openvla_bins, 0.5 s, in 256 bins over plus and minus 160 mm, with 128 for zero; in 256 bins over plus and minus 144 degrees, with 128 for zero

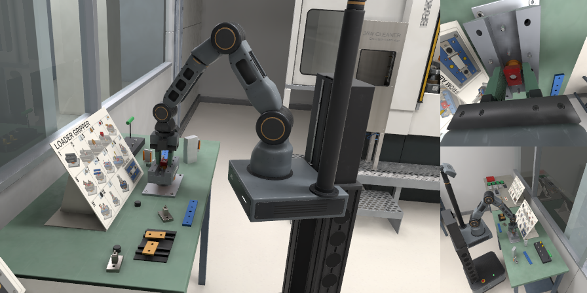R -205 50 1428, -7 93 35, 99 9 -5, 32. Base. Camera 1516, 6 -94 -34

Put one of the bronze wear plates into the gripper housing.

130 112 101 128 128 128 135 128 128 128
